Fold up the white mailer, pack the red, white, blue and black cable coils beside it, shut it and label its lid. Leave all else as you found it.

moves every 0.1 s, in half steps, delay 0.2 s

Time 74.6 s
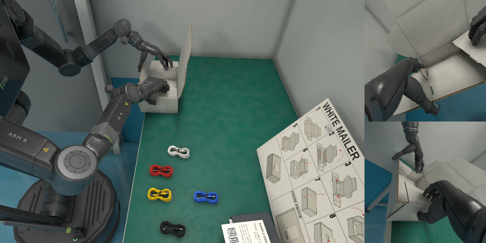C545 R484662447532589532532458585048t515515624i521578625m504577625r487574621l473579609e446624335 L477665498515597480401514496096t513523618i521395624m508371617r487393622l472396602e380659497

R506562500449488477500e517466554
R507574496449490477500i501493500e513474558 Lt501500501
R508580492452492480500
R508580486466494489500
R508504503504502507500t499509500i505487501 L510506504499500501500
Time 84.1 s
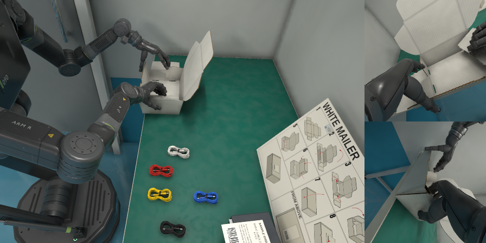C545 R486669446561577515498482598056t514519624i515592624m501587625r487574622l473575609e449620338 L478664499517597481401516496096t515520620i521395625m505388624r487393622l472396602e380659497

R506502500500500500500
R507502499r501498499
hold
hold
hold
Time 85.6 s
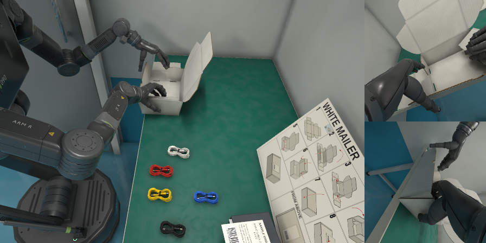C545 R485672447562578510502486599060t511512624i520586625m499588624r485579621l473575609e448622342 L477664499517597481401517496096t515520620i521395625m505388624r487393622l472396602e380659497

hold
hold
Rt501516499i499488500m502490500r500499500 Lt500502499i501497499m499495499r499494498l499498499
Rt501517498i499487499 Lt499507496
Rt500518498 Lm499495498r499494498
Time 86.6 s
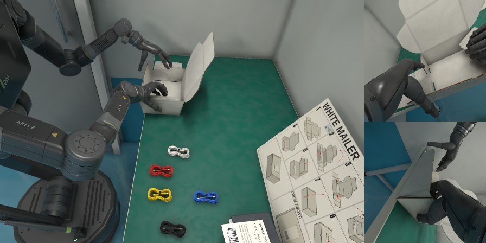C545 R487671447563577511502484599060t514510624i522585626m502585626r487577621l473575609e448622341 L478664499517597481401516496096t514527616i522394624m504380623r487383618l470393601e380659497

Ll500498499
Rr500499500 Lt500503498l500498499
Rr500499500 Lt499505497
Lt499505497
Ll499498499
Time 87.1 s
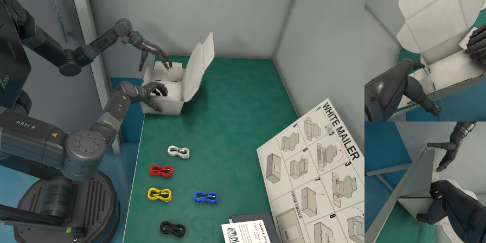C545 R487671447563577511502484599060t514510624i522585626m502585626r487576621l473575609e448622341 L478664499517597481401516496096t514526617i522394624m504380623r487382617l470390599e380659497

hold
hold
L497496497l501500500
Ll500501500
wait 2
L500482492499496490500l501502501
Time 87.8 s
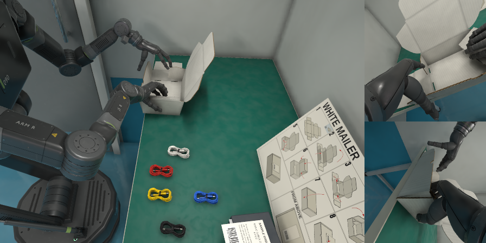C545 R487671447563577511502484599060t514510624i522585626m502585626r487576621l473575609e448622341 L478664499517597481401516496096t513529615i522394624m504380623r487382617l469390598e380659497

L503470486499492482500
L518474482499492482500
L534488483l500502501
L544496482500500497500l500502501
L542500483l500502501
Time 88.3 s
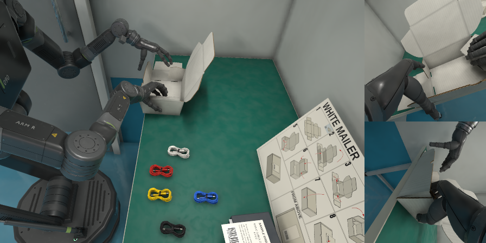C545 R487671447563577511502484599060t514510624i522585626m502585626r487576621l473575609e448622341 L480660497526595481403525492096t513529615i522393624m504380623r487382617l470392599e379661494

L524506490500502508500l501502501
L506512494499504518500t502499501
L489512497500504520500t503498502l501502501
L482510499500502517500l500502501
L480510497500502514500l500502501
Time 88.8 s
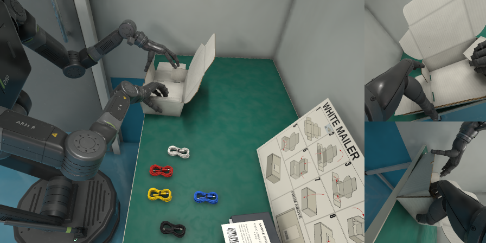C545 R487671447563577510503485599060t515509624i522584626m501584626r487576621l473575609e448622342 L487661495521596480402520493096t511530614i522393624m504380623r487382617l471395601e387658494

Rt498519498i499488499m502492499r500499500 L484514499499502513500m498505502
L490520499500502514500m499504502l501501501
L493518499500502511500
L493508499501502507500t500503498
L492508497l500499500
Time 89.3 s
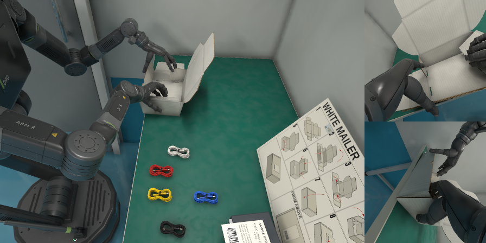C545 R487671447562578510503485599060t514509624i522584626m501584626r487575621l473575609e448622342 L484664495510597479401509495096t514525618i522393624m503379622r486382617l471398602e387657496

L493506499l499498499
L493506499m500501500l499498499
L493502499m500502501l499498499
Lm499502501
hold
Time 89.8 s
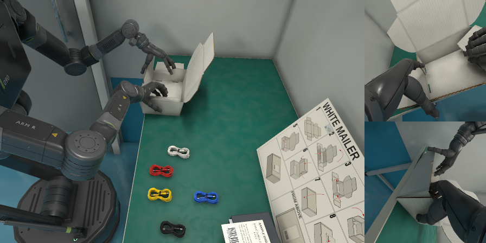C545 R487671447562578510502485599060t514509624i522584626m501584626r487575621l473575609e448622342 L482667495507598480400506496096t514528616i522393624m504378622r486382617l471396602e387657496

L499498499l500499500
Lm500501500
L497486500l500498499
L496462501i500497499l499497498
L499444501500500500500
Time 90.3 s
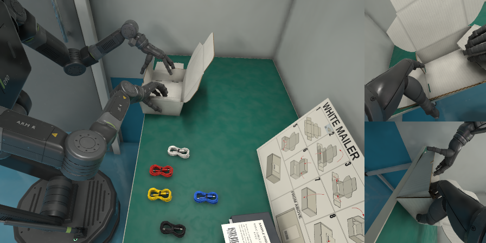C545 R487671447562578511502485599060t514509624i522584626m501584626r487575621l473575609e448622342 L482667495507598480400506496096t514528616i522393624m503380623r486382617l470394601e386657496

L504440499500502503500l499497498
L514448497500504506500i500498499
Rt497519498m502491498r500499500 L524454499500504508500i500498499
L524466499500504508500
L514480497
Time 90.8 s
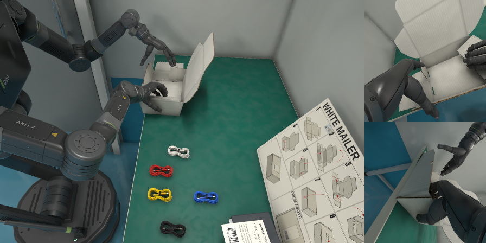C545 R487671447562578511502485599060t514509624i522584626m501584626r487575621l473575609e448622342 L483656495504598480400504498096t514528616i522390623m503381623r487382617l469390598e392653499

L503492497500502503500
hold
hold
L510510496
L521522496
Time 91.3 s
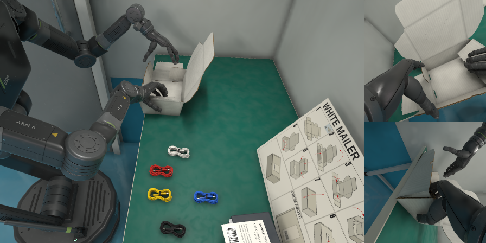C545 R487671447562578511502485599060t514509624i522584626m501584625r487574621l473575609e448622342 L486652495500598479400500499096t515528616i522390623m503381623r486382617l469390598e398649500

L520528494500500503500
L511522497500500506500
L500518497500502508500
L493518499500502508500
L487518499
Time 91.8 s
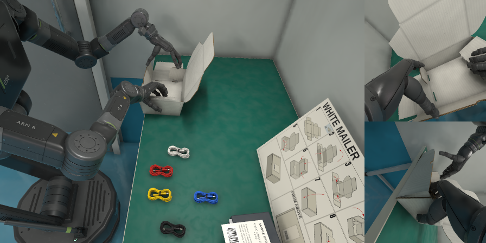C545 R487671447562578511502485599060t514509624i522584626m501584625r487574621l473575609e448622342 L489658495497598479400497499096t515528616i522390623m503381623r486382617l469390598e400649499

L484522499
L482526499m499503502
L480528497
L479528496
L479530496
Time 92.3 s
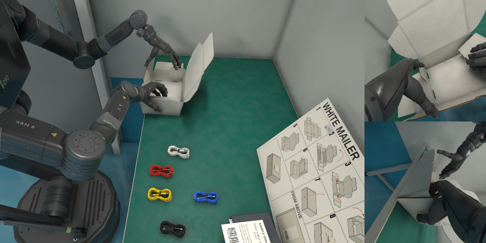C545 R487671447562578511502485599060t514510624i522584626m501584625r487574621l473575609e448622342 L487659495498598480400498500096t514528616i522390622m505372619r486382617l469390598e398650499

L479532496499500510500i500497499m499506503
L479534496
L484532496499500510500e492508492
Rt497519498r501498500 L490528496499500510500i501497498
L494526494499500510500i501496498
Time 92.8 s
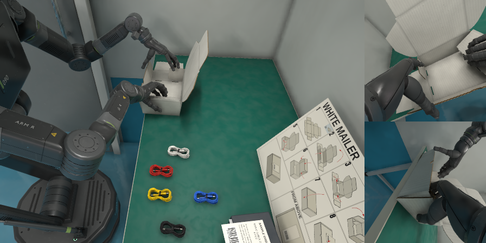C545 R487671447562578510502485599060t514510624i522584626m501584625r487574621l473575609e448622342 L483662495501598480400501499096t514528616i522387621m506365614r487382617l469390598e392653499

L494526494499500510500m498507504
Li500499500
Li500499500m498507505
hold
hold
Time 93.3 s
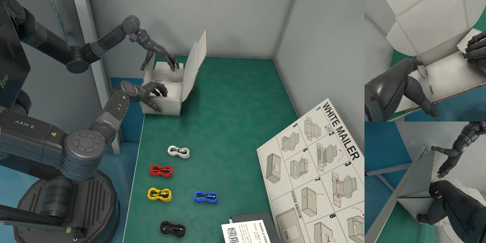C545 R487671447562578510502485599060t514510624i522584626m501584625r488574622l473575609e448622342 L483663495505598480400504498096t514528616i523384619m507362612r486382617l469390598e390655497

L493520496i500498499m499506504
L490522496
L487522496
L486520497
L484520496
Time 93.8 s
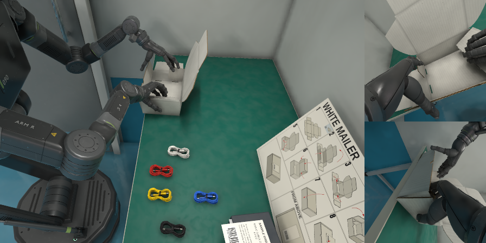C545 R487671447562578510502485599060t514510624i522584626m501584625r488574622l473575609e448622342 L482664495504598480400504498096t514528616i523382619m508358609r487382617l469390598e389655497

L486520497m498506504
Lm498506505
hold
hold
hold
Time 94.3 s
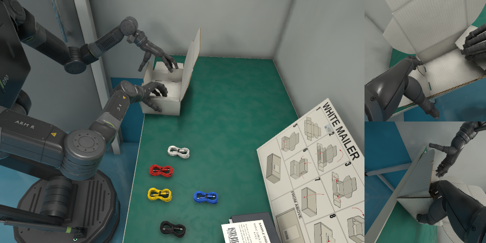C545 R487671447562578510502485599060t514510624i522584626m501584625r488574622l473575609e448622342 L480665495504598480400503498096t514528616i523382619m509356607r486382617l469390598e387656497

Lt501499501
Lt502494503m499505504
Lt501490505
L497514494
Lt500491504
Lt501492503
Lt501493502m499504504
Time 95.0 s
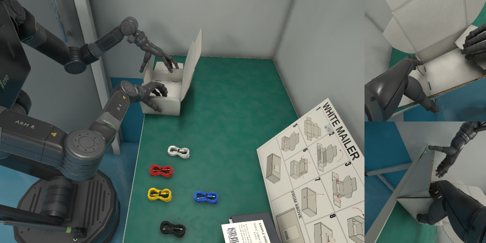C545 R487671447562578510502485599060t514510624i522584626m501584625r488574622l473575609e448622342 L480665496503598480400503498096t516519620i523382619m510354605r486382617l469390598e387656497

hold
hold
Lt501499500
Lt502500500
Lt503500500m498503503
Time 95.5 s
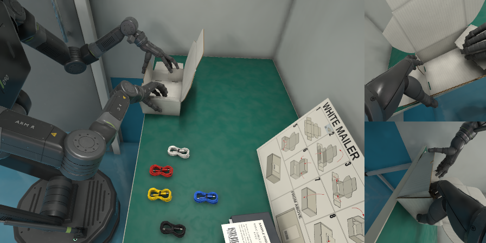C545 R487671447562578511502485599060t514510624i522584626m501584625r488574622l473575609e448622342 L479665495503598480400502498096t517511623i523382619m511352603r486382617l469390598e387656497

hold
L497510497
Lt501500500m498505505
Lt501500500
Lt499495501i500501500m499503504
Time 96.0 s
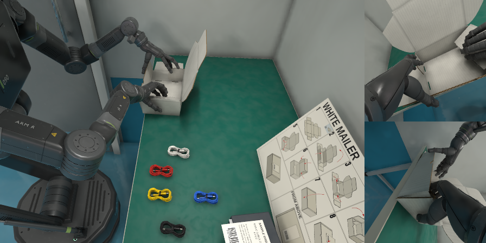C545 R487671447562578511502485599060t514510624i522584626m501584625r488574622l473575609e448622342 L479666495502598479400502499096t520511623i523382619m511350601r487382617l469390598e387656497

Lt497490502
Lt496492501
Lt495498500
Lt497500499
Li500500501
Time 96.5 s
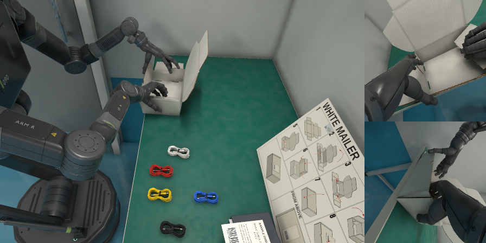C545 R487671447562578510502485599060t514510624i522584626m501584625r488574622l473575609e448622342 L479666495502598479400501499096t518506623i523383619m512348599r487382617l469390598e387656497

Lt501500500m498505505
Lt503500500m497505505
Lt504499500
hold
hold
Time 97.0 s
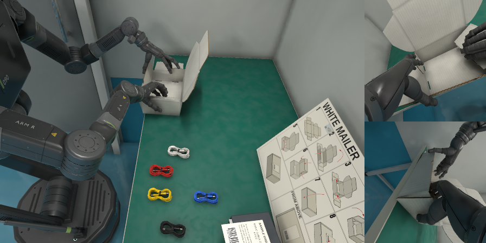C545 R487671447562578510502485599060t514509624i522584626m501584625r488574622l473575609e448622342 L479666495502598479400501499096t518507623i523383619m512348598r486382617l469390598e387656497

L499488496
L500468497
L503454497i500499500
L507448499
L511458500t499499500
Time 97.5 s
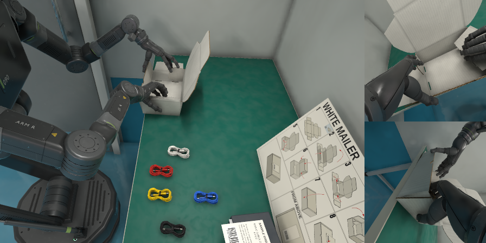C545 R487671447562578511502485599060t514509624i522584626m501584625r488574622l473575609e448622342 L480663495500598479400499499096t520507622i523383619m509352603r487382617l469390598e389655498

L508476500
hold
hold
R494498497501500499500 L507488499
R490498496 L517480500501500501500
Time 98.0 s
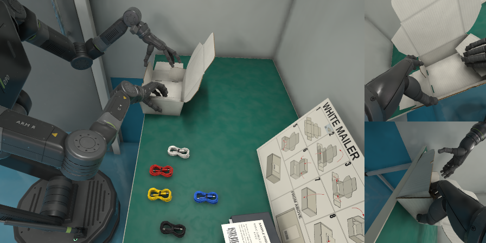C545 R487671447562578511502485599060t514509624i522584626m502584625r488574622l473575609e448622342 L482656495499598479400498499096t519505622i522384620m509353604r486382617l469390598e394651500

L528470500500500503500
R497496497501498501500 L531468500
L523476500
L508488500
hold
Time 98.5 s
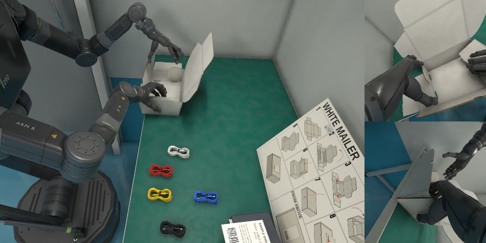C545 R486671447562578512502484599060t513509624i522584626m502584625r488574622l473575609e448623341 L487651496497598479400497499096t519505622i522384620m509353604r486382617l469390598e400647500

hold
R497498497
Lt498502501i499511504m497521514r501512504l503506504
Lt497506501i499510504m495539521r501511504
Li499507503m496534518
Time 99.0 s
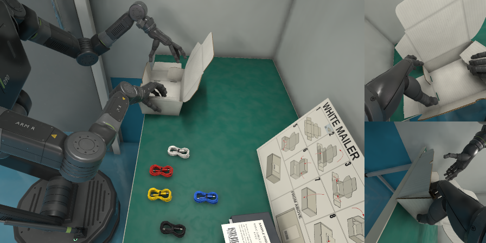C545 R486671447562578512502484599060t513509624i522584626m502584625r488574622l473575609e448622341 L487651496497598479400497499096t519506622i522385620m509353604r487382618l469390598e401646500

Lt500503500m498520508
Lt499502499m499508502
hold
hold
hold
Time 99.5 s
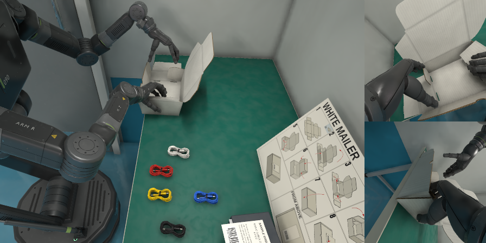C545 R486671447562578512502484599060t513509624i522584626m502584625r488574622l473575609e448622341 L487651496497598479400497499096t516511623i521394624m504392625r487393621l472396602e401646500

hold
Lt500498501
Lt499508497
Lt498516493
Lt498517491
Lt499511494
hold
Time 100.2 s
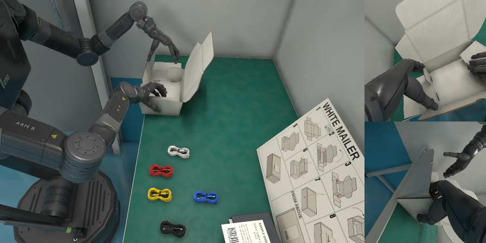C545 R486671447562578512502483599060t513509624i522584626m502584625r488574622l473575609e448622341 L487651496497598479400497499096t515519620i521394624m504393625r487393621l472396602e401646500

hold
Rt499519498m501491499r501498500
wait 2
L507512496500498503500
L511526494
L511532494500498506500
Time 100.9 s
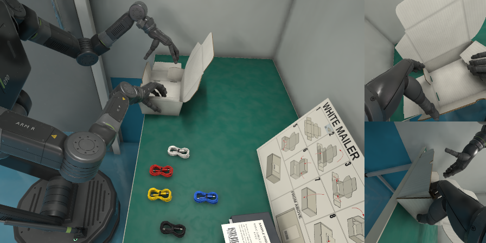C545 R486671447562578512502483599060t513509624i523584626m502584625r488574622l473575609e448622341 L488651496497598479400497499096t514530615i521394624m504393625r487393621l472396602e401646500

L504526496
L499520499501500504500
L493518499501502504500
L487520499500502506500
L483524497
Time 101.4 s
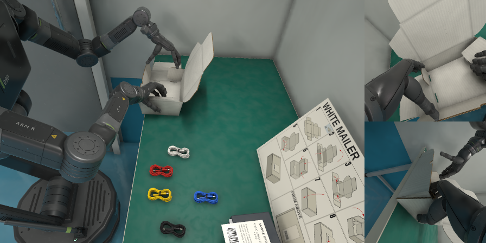C545 R486671447562578512502483599060t513510624i523584626m502584625r488574622l473575609e448622341 L490657496495598479400494498096t514530614i521394624m504393624r487393621l472396602e402647499

L482526496
L482528496500500508500
L484528496
L483530497
L480534497
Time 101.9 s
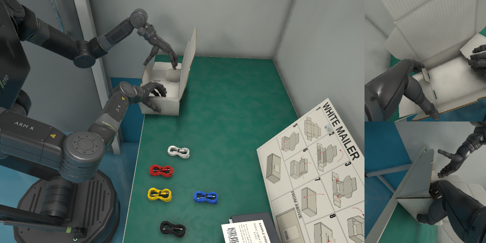C545 R486671447562578512502484599060t513510624i523584626m502584625r488574622l473575609e448622341 L486659496495598480400495498096t514530614i521394624m505397624r487393621l472396602e398649499

L480536497499502513500
hold
hold
L493532496
hold
